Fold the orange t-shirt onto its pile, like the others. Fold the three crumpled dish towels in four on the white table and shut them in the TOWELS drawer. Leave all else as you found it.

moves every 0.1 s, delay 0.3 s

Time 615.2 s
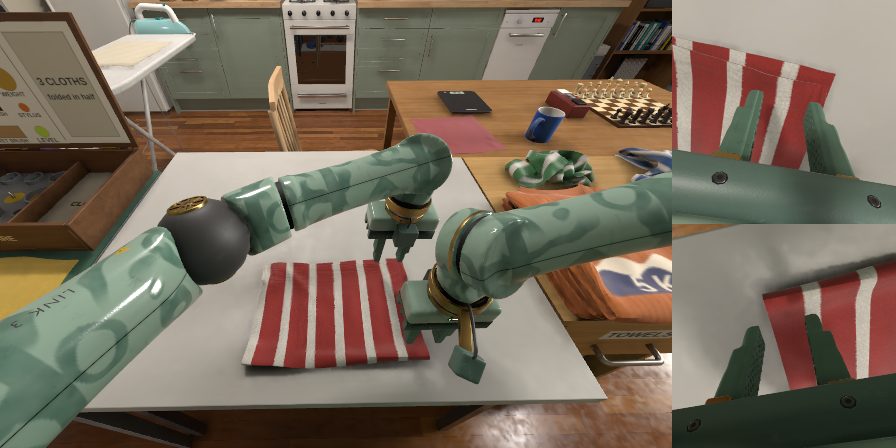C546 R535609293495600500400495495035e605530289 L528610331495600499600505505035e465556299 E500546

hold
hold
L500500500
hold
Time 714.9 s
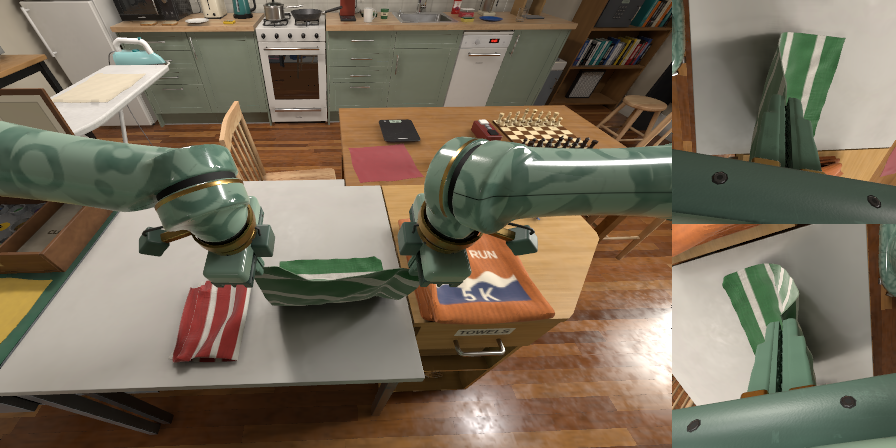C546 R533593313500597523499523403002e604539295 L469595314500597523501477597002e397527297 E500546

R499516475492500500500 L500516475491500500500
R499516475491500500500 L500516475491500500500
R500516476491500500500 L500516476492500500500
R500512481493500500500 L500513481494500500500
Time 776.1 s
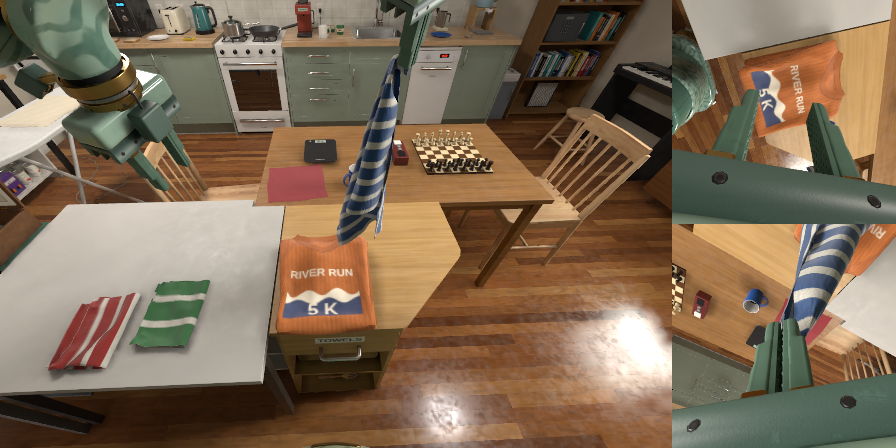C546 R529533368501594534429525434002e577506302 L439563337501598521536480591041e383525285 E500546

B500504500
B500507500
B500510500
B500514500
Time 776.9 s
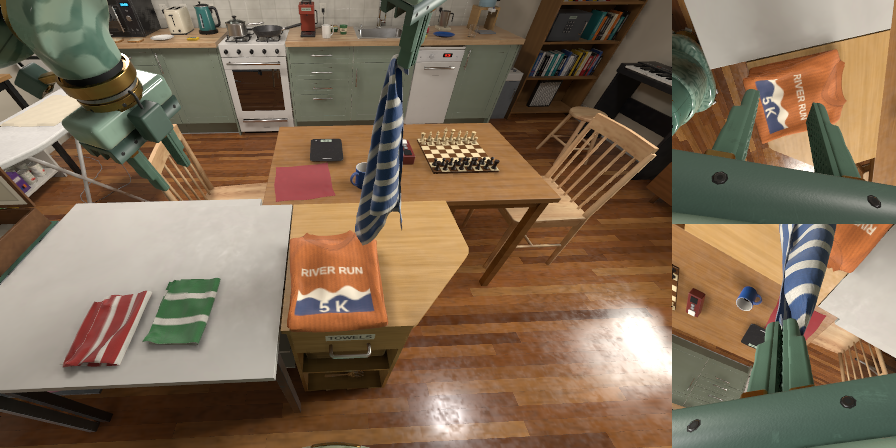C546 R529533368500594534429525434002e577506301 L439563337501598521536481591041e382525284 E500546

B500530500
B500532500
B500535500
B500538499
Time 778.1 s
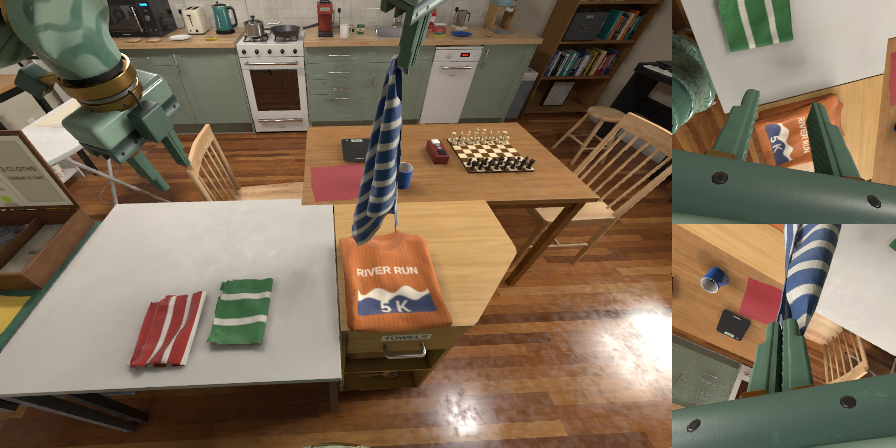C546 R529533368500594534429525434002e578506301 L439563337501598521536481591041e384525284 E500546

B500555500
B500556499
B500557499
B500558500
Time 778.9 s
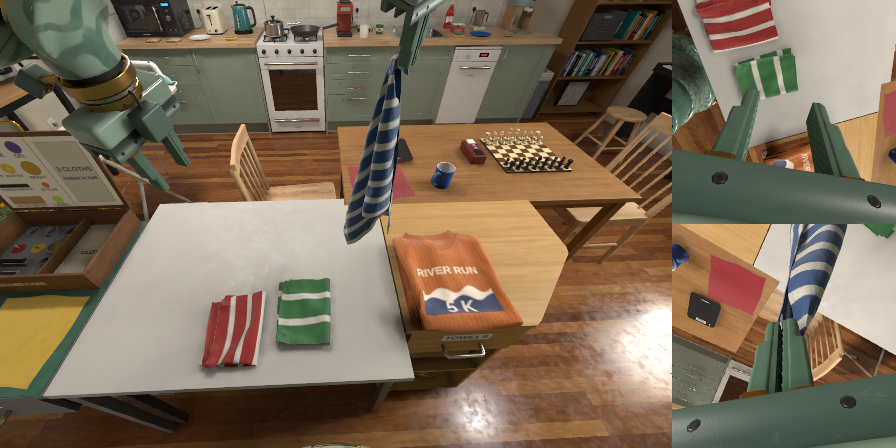C546 R529533368500594534429525434002e579506301 L439563337501598521536481591041e384525284 E500546

B500559500
B500559500
B500558500
B500558499
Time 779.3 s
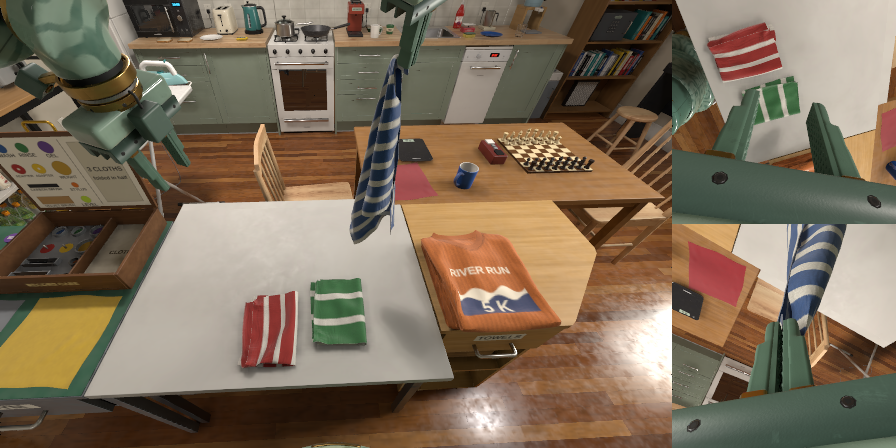C546 R529533368500594534429525434002e579506301 L439563337501598521536481591041e384525284 E500546

B500556499
B500555500
B500554500
B500552500
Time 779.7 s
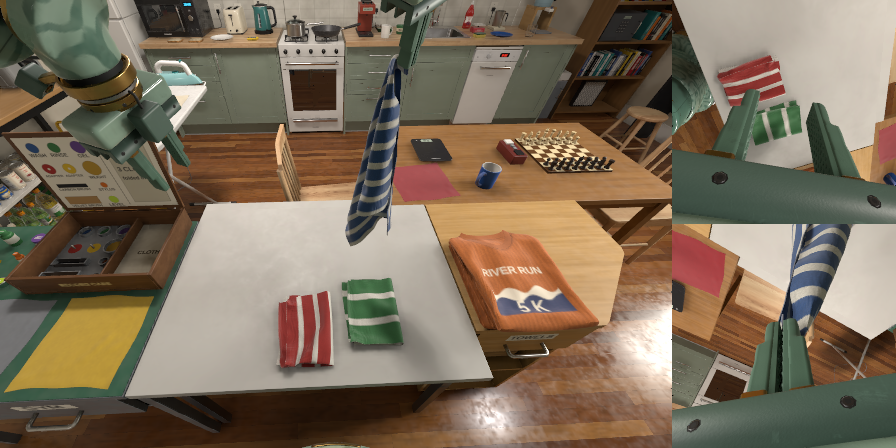C546 R529533368501594534429525434002e579506301 L439563337501598521536481591041e385525284 E500546

B500551500
B500549500
B500547500
B500545500
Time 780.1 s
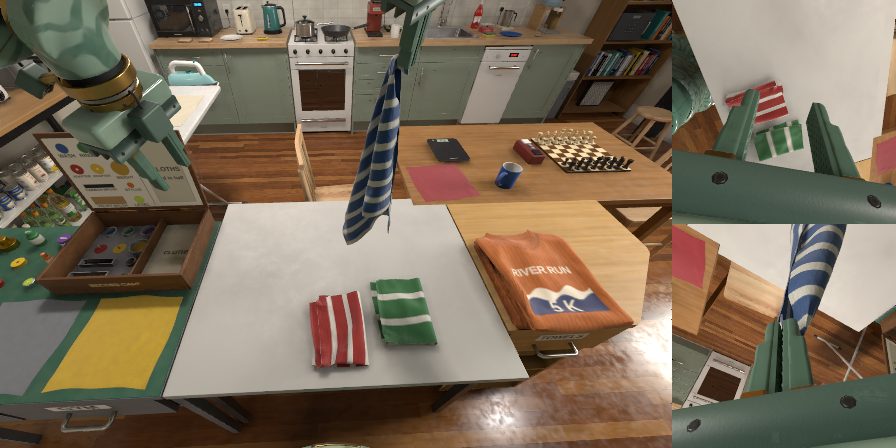C546 R529533368501594534429525434002e579506301 L439563337501598521536481591041e384525284 E500546

B500543500
B500540499
B500538499
B500535500
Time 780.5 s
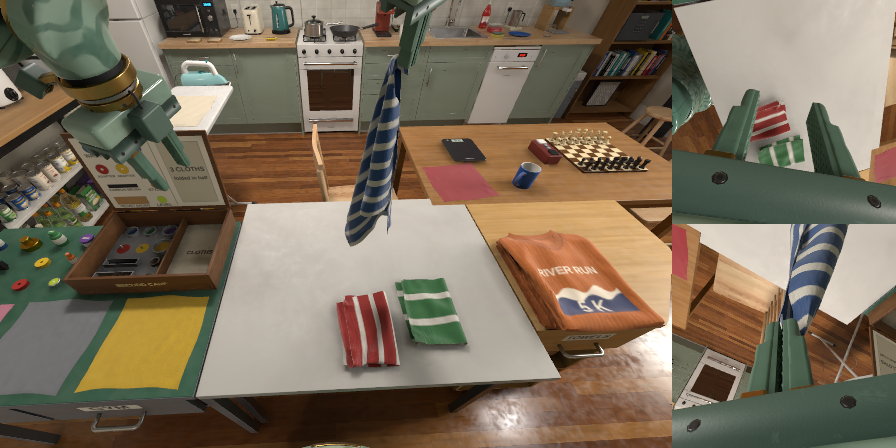C546 R529533368501594534429525434002e578506301 L439563337501598521536481591041e384525284 E500546

B500533500
B500530500
B500527500
B500524500
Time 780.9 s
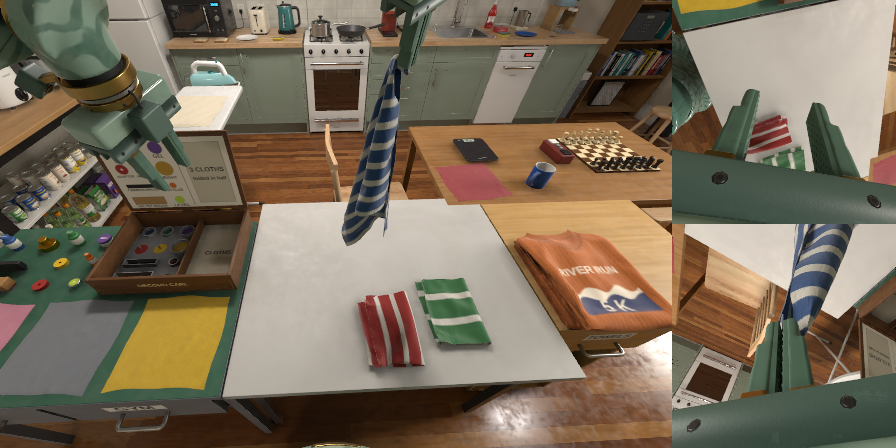C546 R529533368501594534429525434002e578506301 L439563337501598521536481591041e383525284 E500546

B500520500
B500517500
B500514500
B500511500
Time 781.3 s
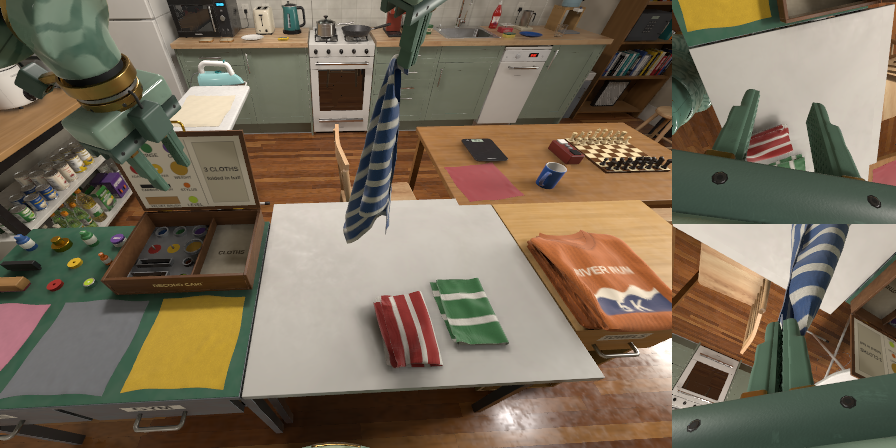C546 R529533368501594534429525434002e577506301 L439563337501598521536481591041e383525284 E500546

B500507500
B500504500
hold
hold
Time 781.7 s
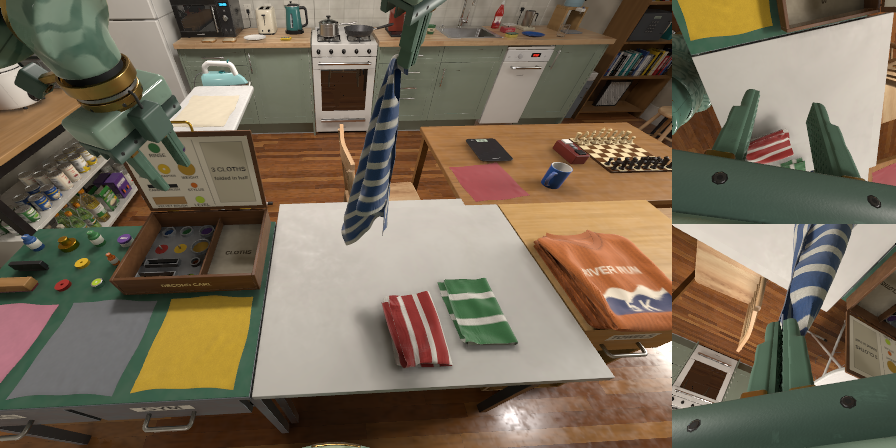C546 R529533368501594534429525434002e577506301 L439563337501598521536481591041e382525284 E500546

hold
hold
hold
hold
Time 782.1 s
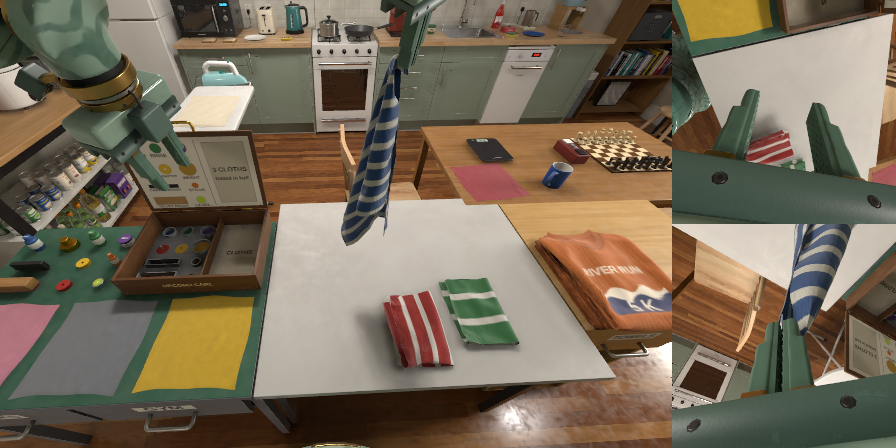C546 R529533368500594534429525434002e576506301 L439563337501598521536481591041e381525284 E500546

hold
hold
hold
hold
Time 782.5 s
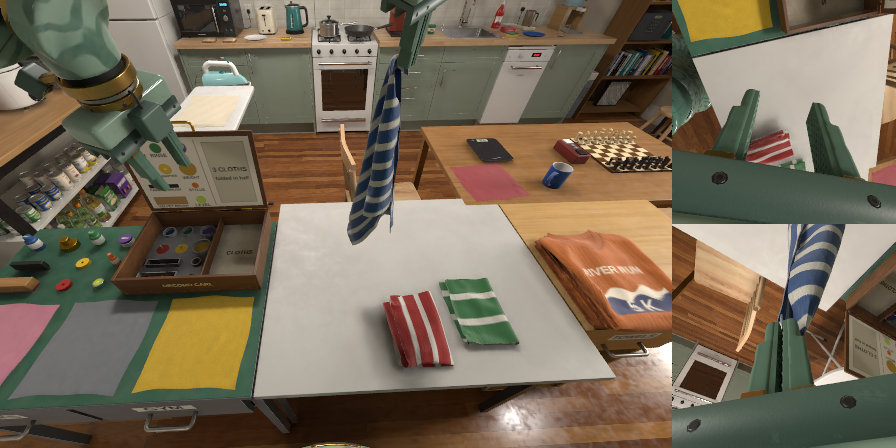C546 R529533368501594534429525434002e576506301 L439563337501598521536481591041e381525284 E500546

hold
hold
hold
hold
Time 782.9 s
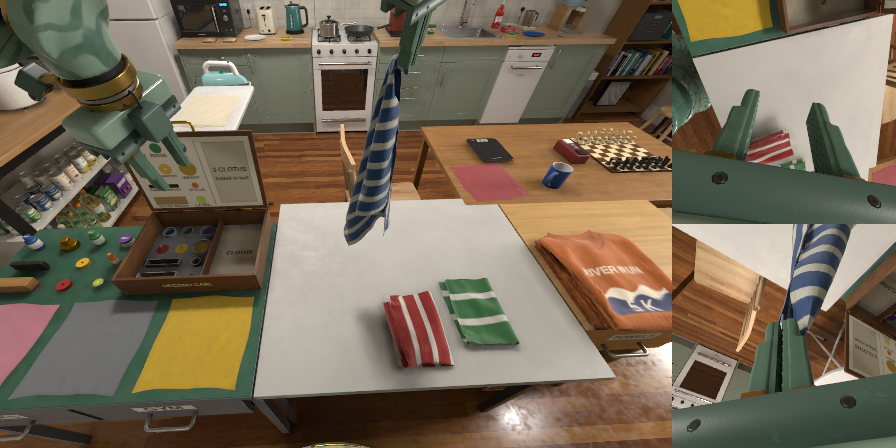C546 R529533368501594534429525434002e576506301 L439563337501598521536481591041e381525284 E500546

hold
hold
hold
hold
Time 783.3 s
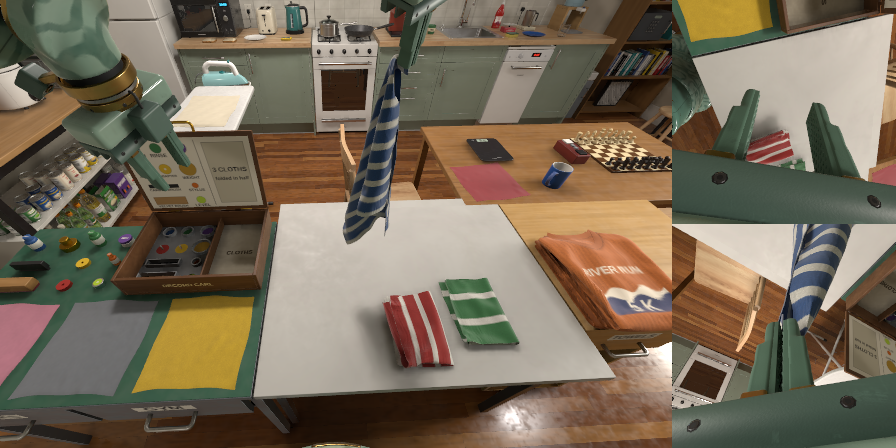C546 R529533368500594534429525434002e576506301 L439563337501598521536481591041e381525284 E500546

hold
hold
hold
hold
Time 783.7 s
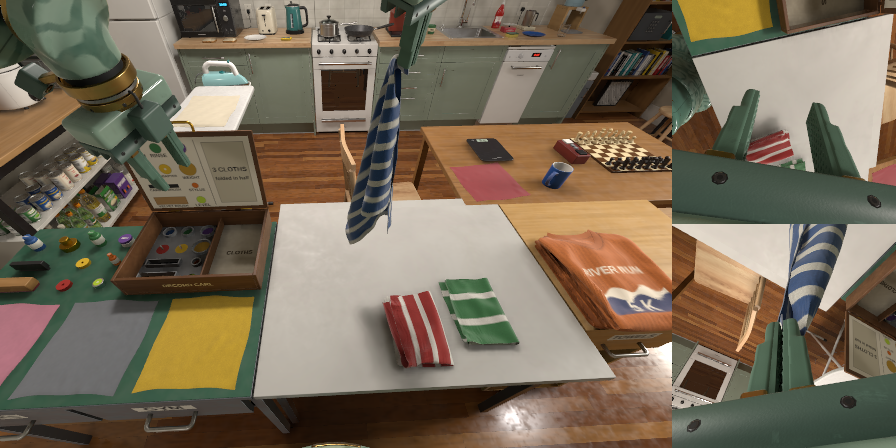C546 R529533368500594534429525434002e576506301 L439563337501598521536481591041e381525284 E500546

hold
hold
hold
hold
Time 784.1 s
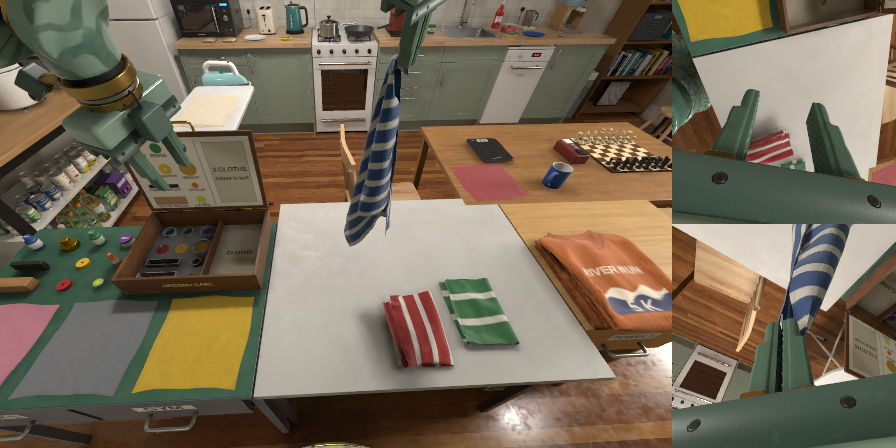C546 R529533368501594534429525434002e576506301 L439563337501598521536481591041e381525284 E500546

L503502501500499497500
L506506503499498493500
R499499500 L509509505499497489500
R498499500 L511511506499496486500
R497500500 L512512506499495484500
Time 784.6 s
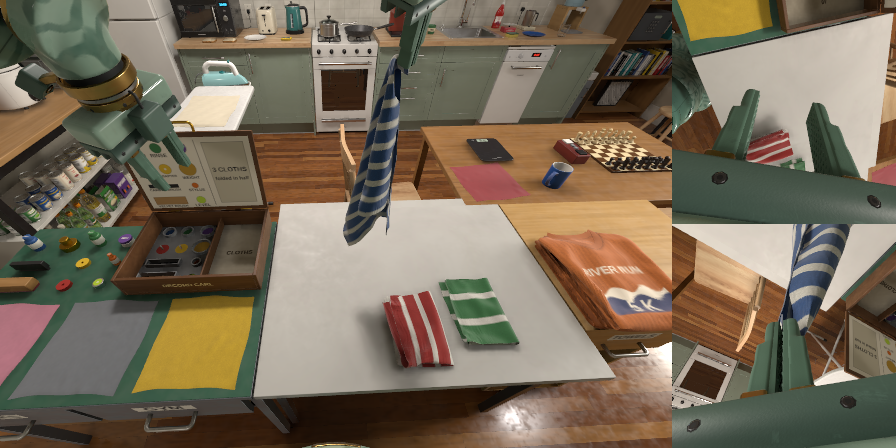C546 R529533368500594534429525434002e576506301 L440564338502598520535480592041e381526284 E500546

R497500500 L513513505498496484500
R497500500 L513513504498496485500
R498499500 L513512505499496485500
R498499500 L513512504499495484500
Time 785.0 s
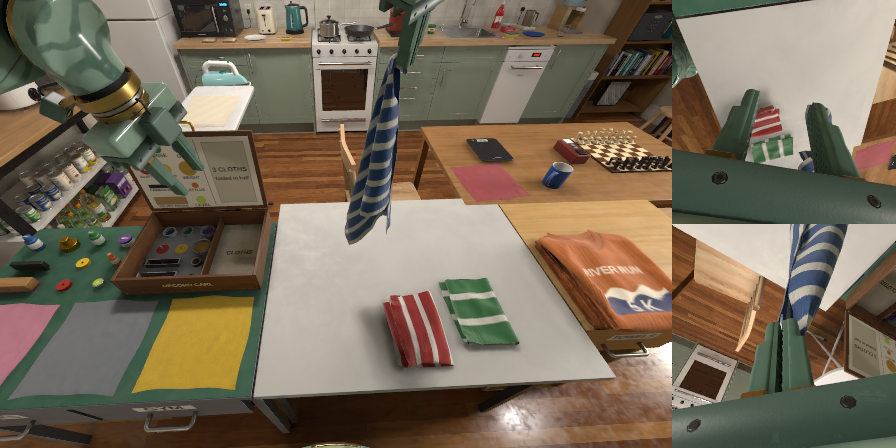C546 R528533369501594534429525434002e575506301 L444568340519596519525477594041e380533284 E500546

R497499499 L513511504499495484500
R497499499 L512511503499496485500
R497499500 L513512503499496485500
R497500500 L513512503499496485500
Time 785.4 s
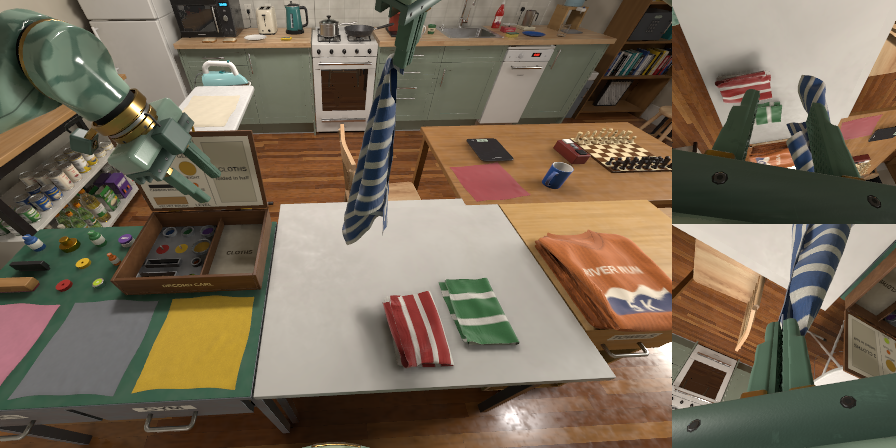C546 R527533369500594534429525434002e574506301 L450574342539590518514475596041e378541282 E500546

R496500500 L513511503498496484500
R496500500 L513511502498496485500
R496499500 L513511502499495485500
R496499500 L514511502499495485500
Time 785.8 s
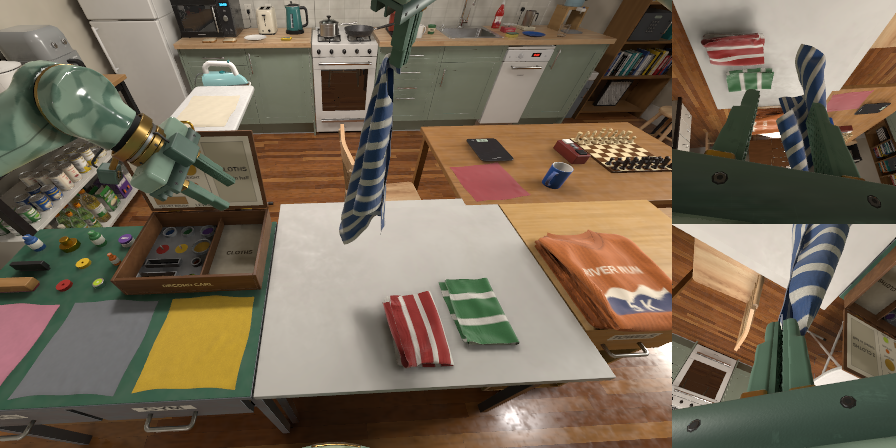C546 R525533369501594534429525434002e573505302 L455579343557580519502476597041e377549280 E500546

R496499500 L513511501499496485500
R496500500 L513512501499496485500
R496500500 L514511501499496484500
R496499500 L514511501499496484500
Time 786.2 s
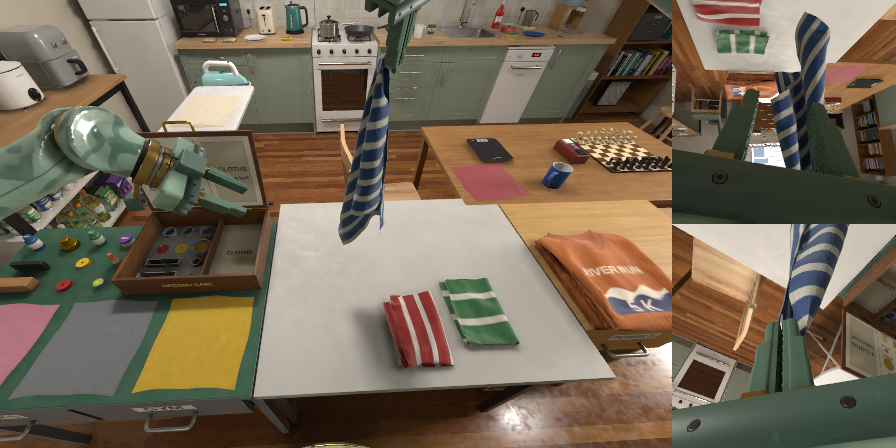C546 R524533369501594534429525434002e571505302 L461583345572566522490479597041e376557277 E500546

R496499500 L514511500498496485500
R495499500 L514511500498496485500
R495500500 L514511500499495485500
R495500500 L514511500499495485500
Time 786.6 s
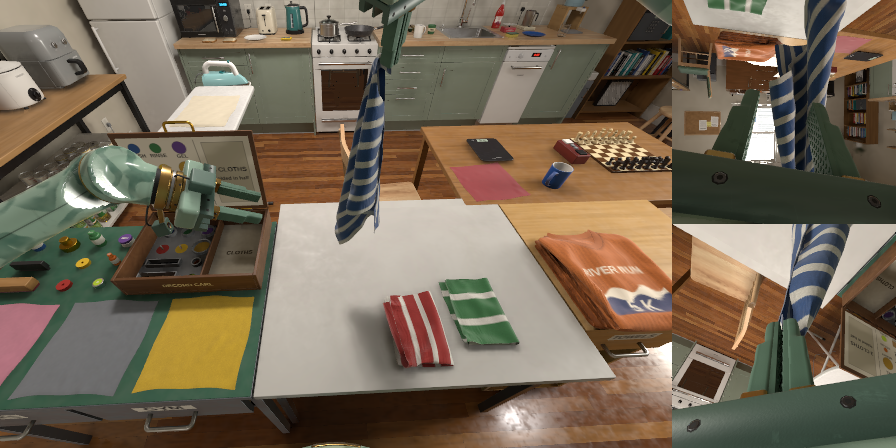C546 R522533370501594534429525434002e569505302 L467588345583549525480485597041e377565274 E500546

R496500500 L513510500499495485500
R496499500 L514510500499494486500
R495499500 L514511499500492489500
R495499500 L514511499501489493500
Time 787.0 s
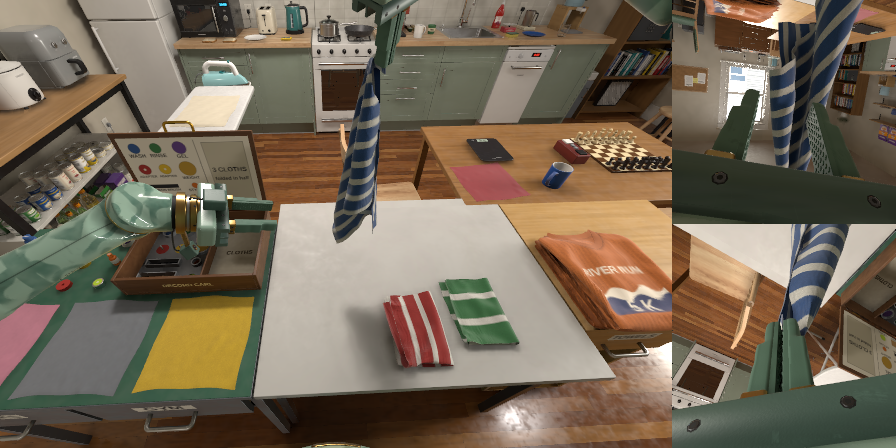C546 R520533370501594534429525434002e567505302 L472593345590531530471493595041e380575270 E500546

R495499500 L513510498502487496500
R496500500 L511507498502488498500
R497500500 L509504498502491499500
R497500500 L512502499501493499500e493477518
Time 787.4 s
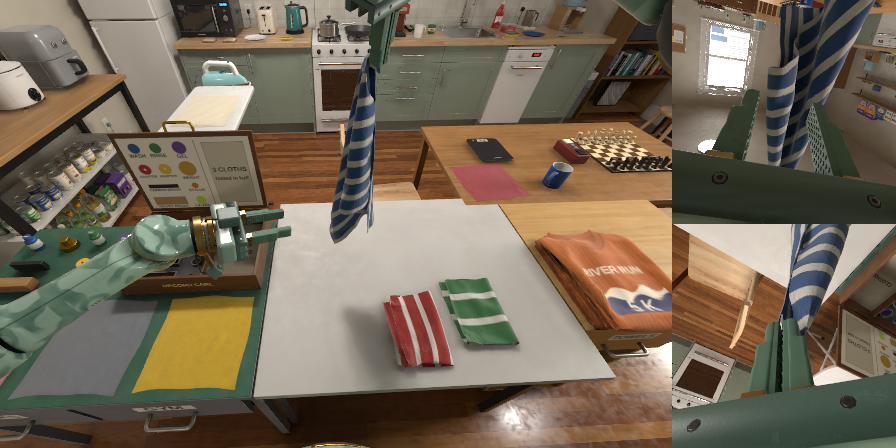C546 R518533370501594534429525434002e565505302 L478597345590517540459499591041e384585266 E500546

R497499500 L508502499501493499503e489459529
R496499500 L504504498502490498500e493461528
R494500500 L505509498502486498500e503481521
R493500499 L510511496502484498500e512503514
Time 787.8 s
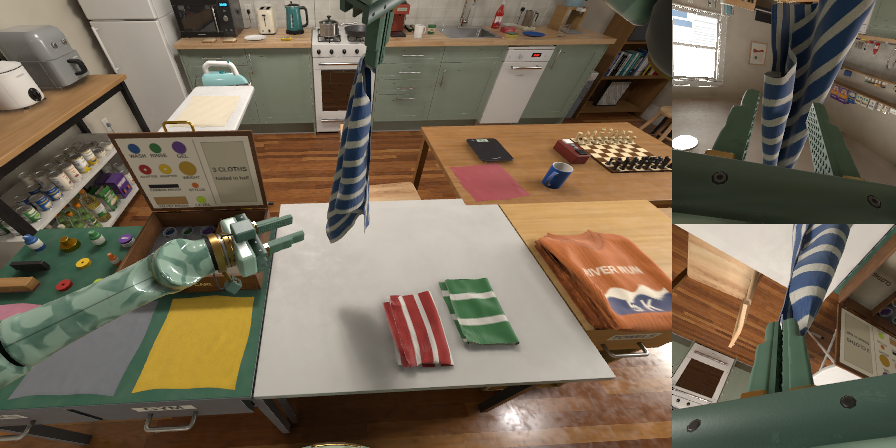C546 R516533371501594535429525434002e563506303 L483600345584514553446499584041e383582268 E500546

R493499500 L513511495502484499500e517516509
R493499500 L515511495502484499500e521523506
R493499500 L515510495502484498500e524527503
R493500500 L514509494502484498500
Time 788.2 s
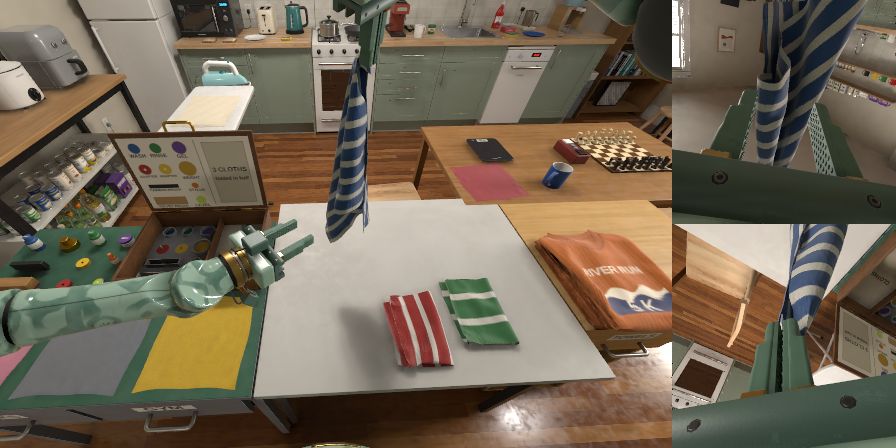C546 R514533371501594534429525434002e561506303 L486603344573509568432499573044e384573277 E500546

R492500500 L514508494502484498500
R493499500 L512507495502487498500
R495499500 L508505496502490499500
L505503497501494499500
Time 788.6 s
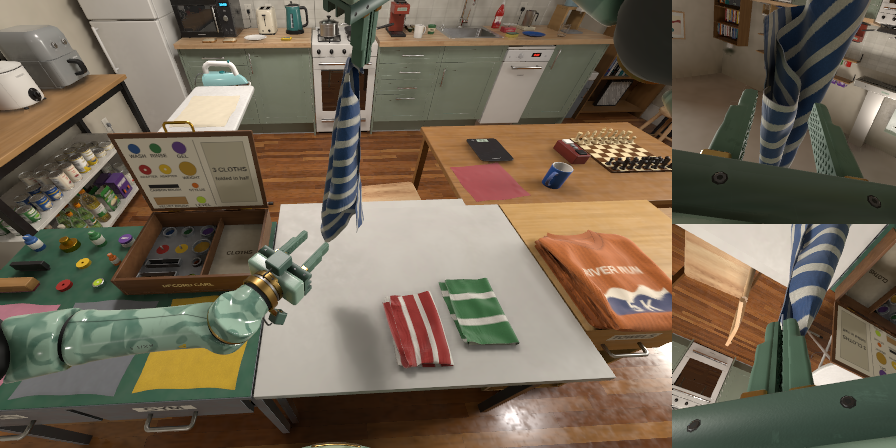C546 R511533371501594534429525434002e557506303 L492607342556506583417499556044e394584279 E500546

hold
hold
hold
hold
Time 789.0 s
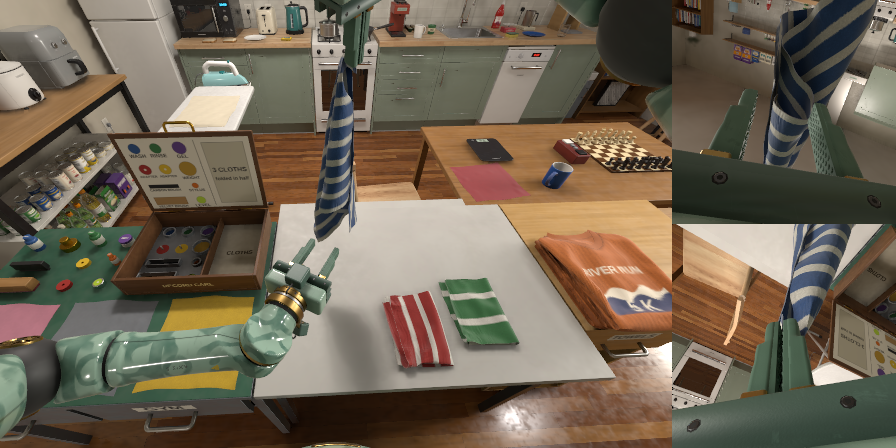C546 R509533372501594535429525434002e555506303 L496610340542504590409500543044e402594276 E500546

L500499500
hold
hold
hold
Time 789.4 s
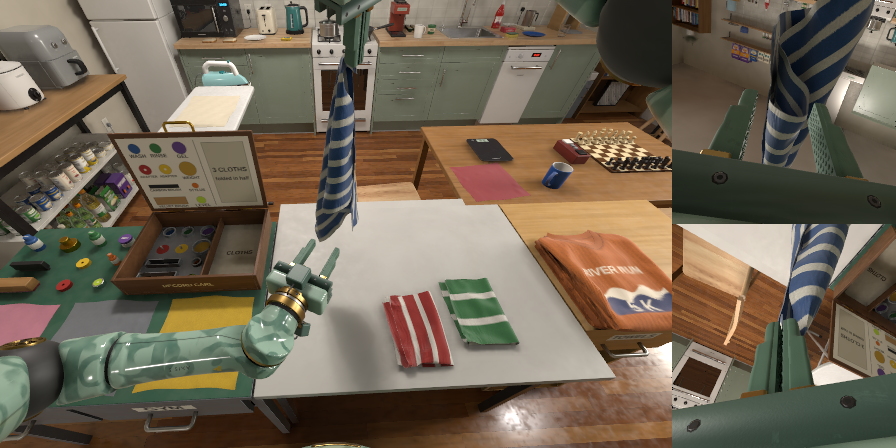C546 R509533372501594535429525434002e555506303 L496610340542504591409500542044e403594276 E500546

hold
hold
hold
hold
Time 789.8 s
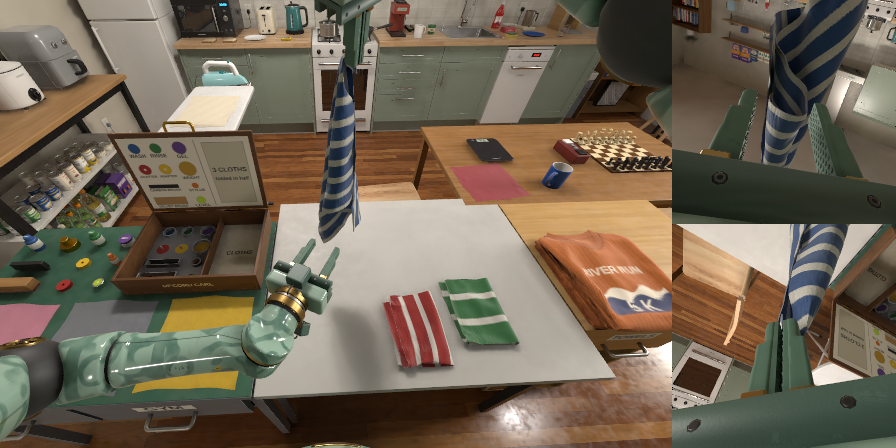C546 R509533372501594535429525434002e555506303 L496610340542504591409500542044e403594276 E500546

hold
hold
hold
hold
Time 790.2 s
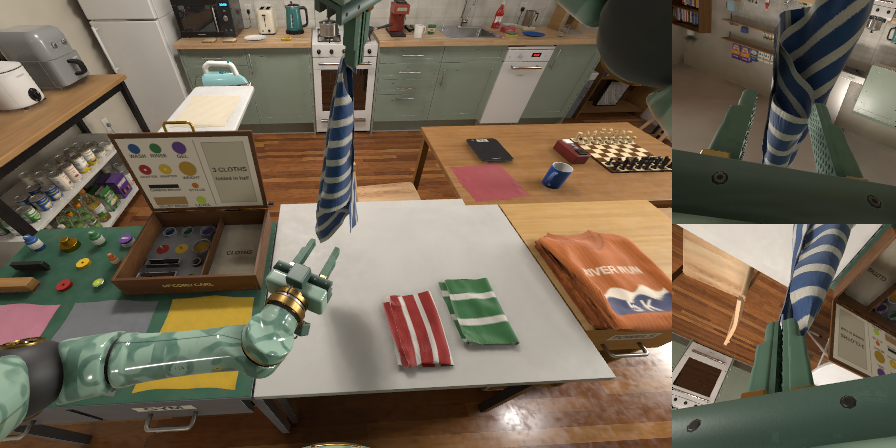C546 R509533372501594535429525434002e555506303 L496610340542504591409500542044e403594276 E500546

hold
hold
hold
hold
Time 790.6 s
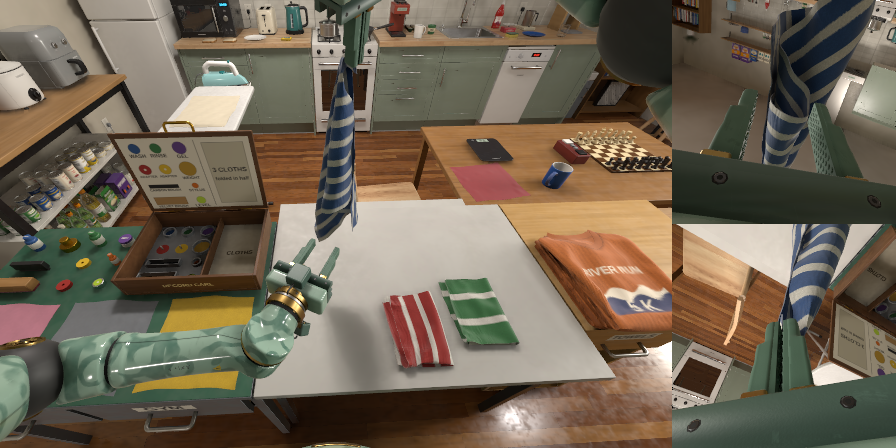C546 R509533372501594535429525434002e555506303 L496610340542504591409500542044e403594276 E500546

hold
hold
hold
hold
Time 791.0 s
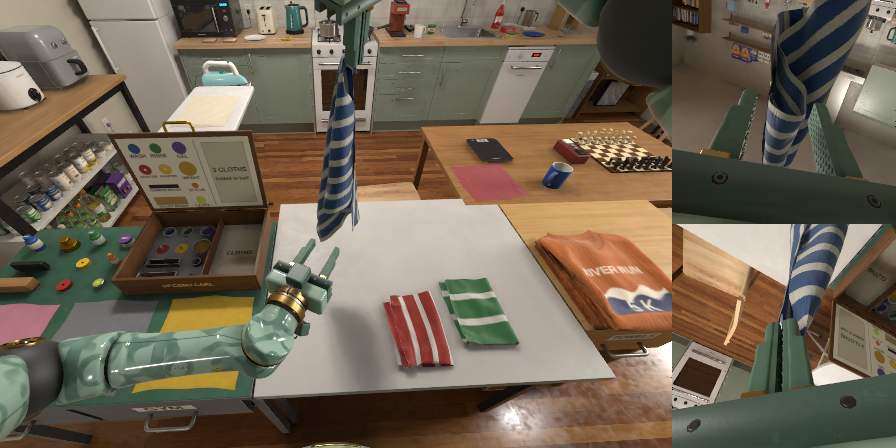C546 R509533372501594535429525434002e555506303 L496610340542504591409500542044e403594276 E500546

hold
hold
hold
hold
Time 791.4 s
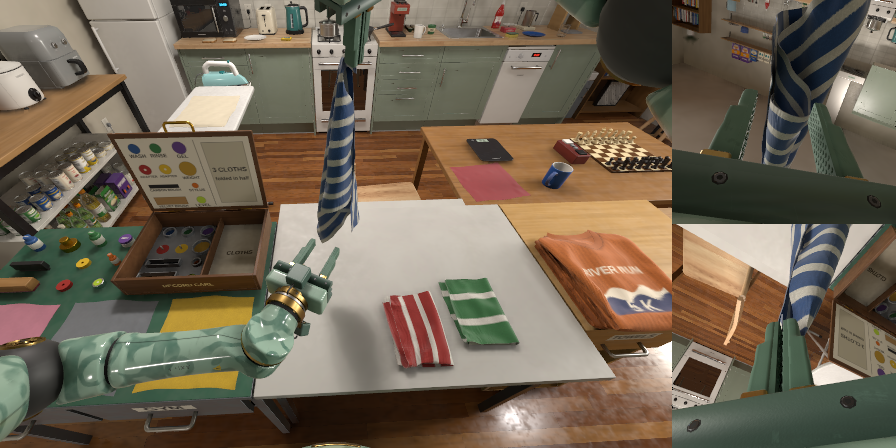C546 R509533372501594535429525434002e555506303 L496610340542504591409500542044e403594276 E500546

L500500499502500504500
L501501500504500508500
L502502500505499513500
L502502500506499515500e504496508
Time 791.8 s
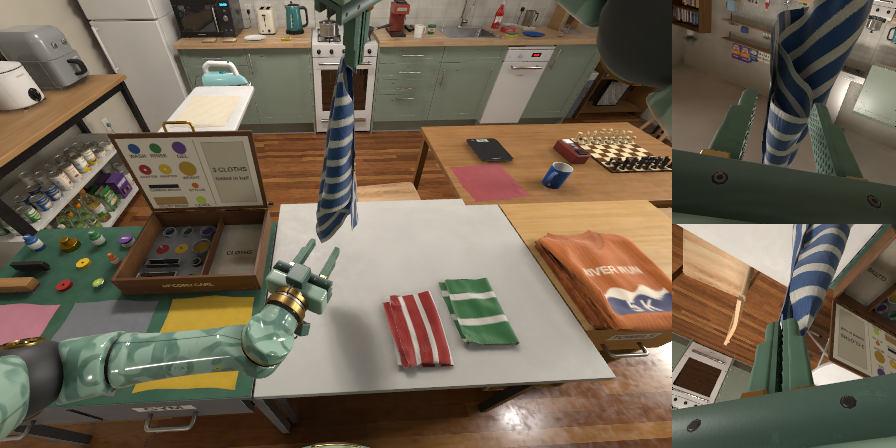C546 R509533372501594535429525434002e555506303 L496610340542504591409500542044e403594276 E500546

L502502500507499517500
L502502501508499517500
L502502500507499517500
L502502500507499517497
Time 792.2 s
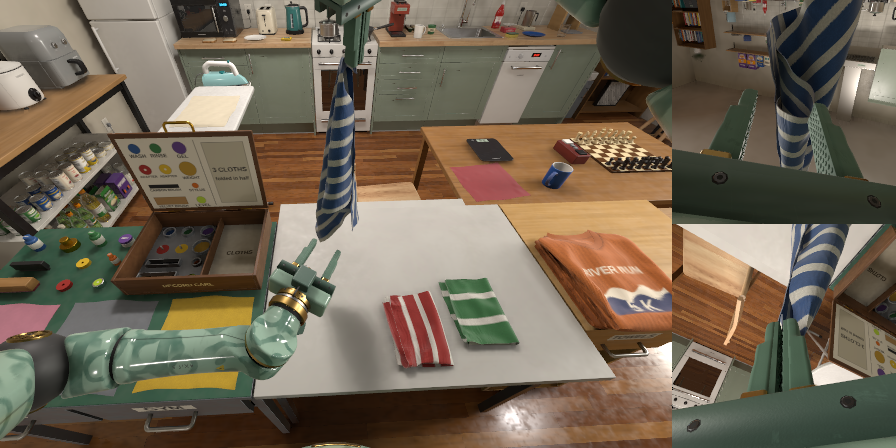C546 R509533372501594535429525434002e555506303 L497611340541504591411479541044e404593278 E500546

L502502500507499517500e504496508
L502502500507499516500
L502502500507499517500
L502502500507499517500
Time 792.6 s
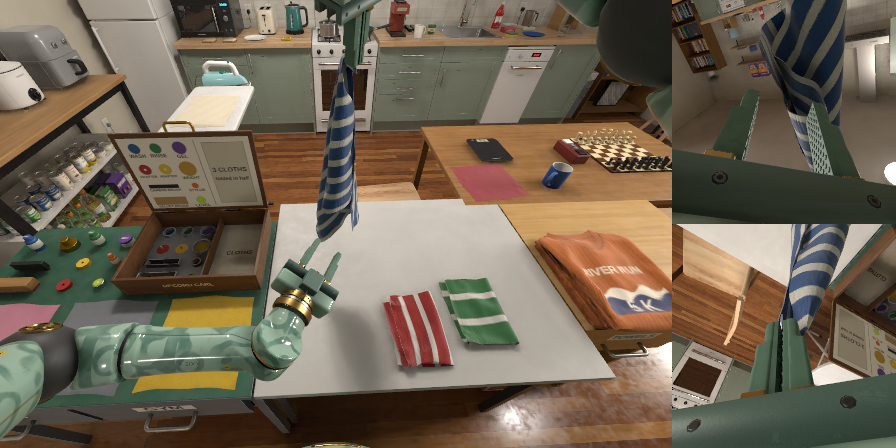C546 R509533372501594535429525434002e555506303 L498612341539504592419453536041e406592281 E500546

L502502500507500517500
L502502500507499516500
L502503500507499516500e506496507
L502502500506499517500
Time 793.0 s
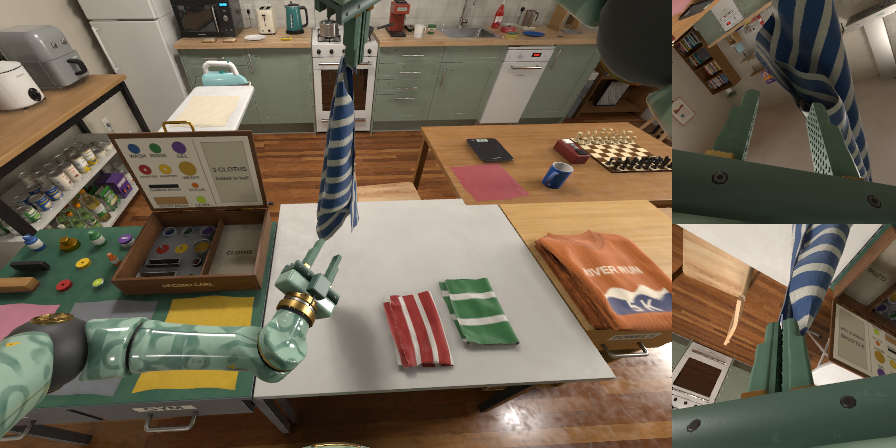C546 R509533372501594535429525434002e555506303 L498613341537503593433431529041e408591283 E500546

L502502501506499518500
L502502500506499517500
L502502500506499517500
L502502500506499517500
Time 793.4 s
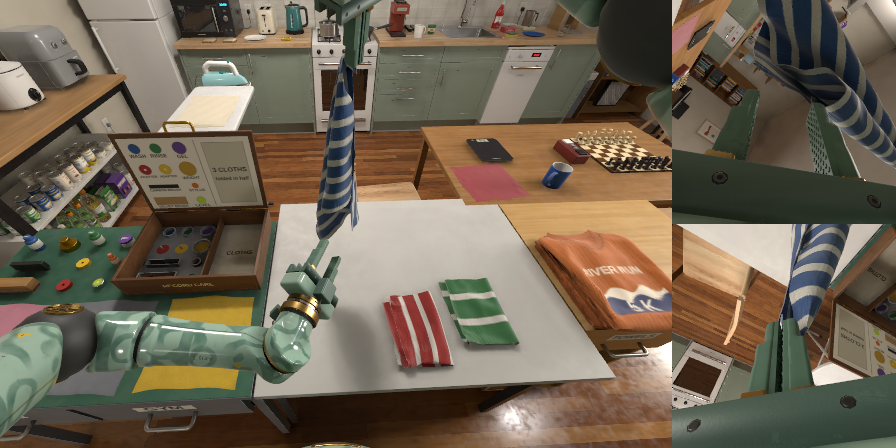C546 R509533372501594535429525434002e555506303 L499614341536503593452415521041e410590286 E500546

L502502500506499517500e506496507
L502503500506499517500
L502502501506499517500
L502502500506498517500
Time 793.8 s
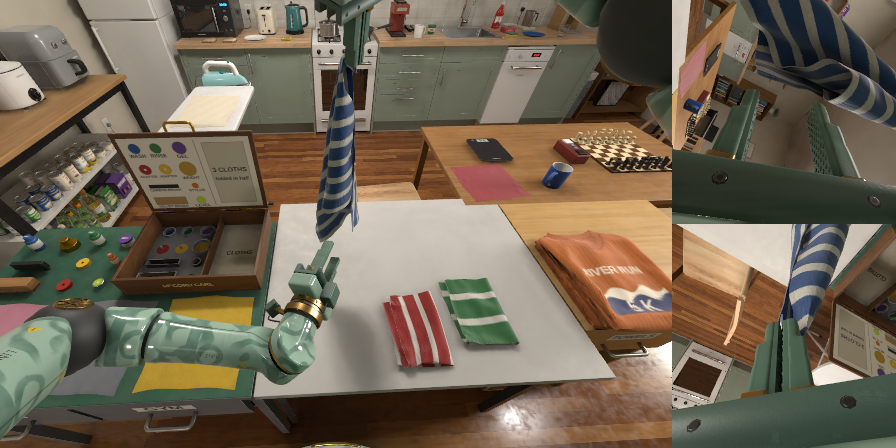C546 R509533372501594535429525434002e555506303 L500615341534503594475404512041e412589288 E500546

L502502500506498517500
L502503500505499517500
L501502500505499517500e506495507
L501501500506499517500
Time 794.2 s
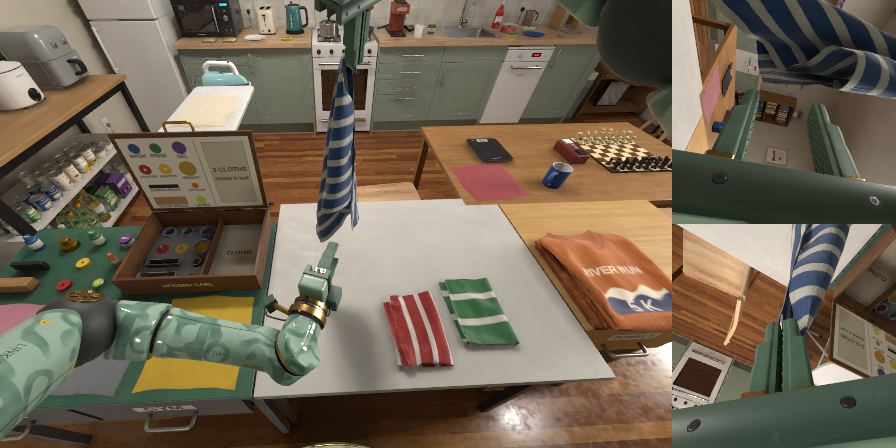C546 R509533372501594535429525434002e555506303 L501616342532502595500400502041e415588290 E500546

L502502500505499514500
L502501500503499509500
L501500500501500504500
hold
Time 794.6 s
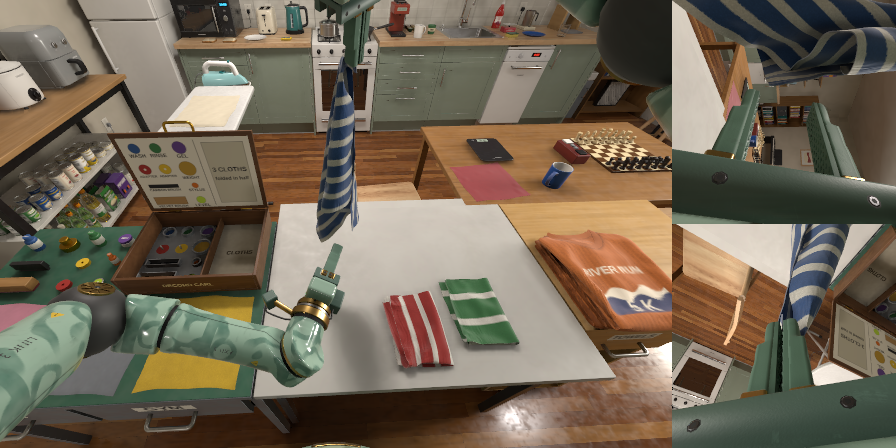C546 R509533372501594535429525434002e555506303 L502617342530502595525403494041e418587292 E500546

L499500499500500500500
hold
L500499500500500501500
L500499500501500504500
